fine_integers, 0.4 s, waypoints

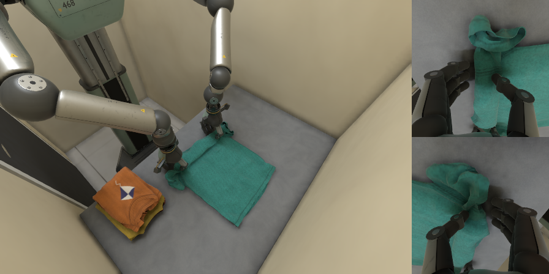R 512 -75 25, 1 2 -100, -94 -34 -2, 42, tips 0 -31 145, 23 29 147, 0 29 147, -23 29 147. L 518 164 28, 3 -3 -100, 98 -18 4, 41, tips 0 30 145, 23 -29 147, 0 -28 147, -23 -28 146. Base. Camera 877 -256 785, -40 41 -82, 74 68 -2
51181,-7454,2526,-25560,17841,110,4199,0,-3088,14504,2303,2917,14661,0,2881,14668,-2303,2923,14653,51763,16450,2777,23792,19862,76,4101,0,3036,14487,2303,-2862,14665,0,-2834,14667,-2303,-2850,14635,0,0,0

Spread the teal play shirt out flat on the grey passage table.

51168,-7513,2125,-25564,17842,109,4087,0,-2987,14504,2303,2924,14661,0,2859,14669,-2303,2930,14653,51688,16419,2168,23793,19865,75,4095,0,3023,14499,2303,-2887,14666,0,-2853,14669,-2303,-2842,14628,-9,2,0
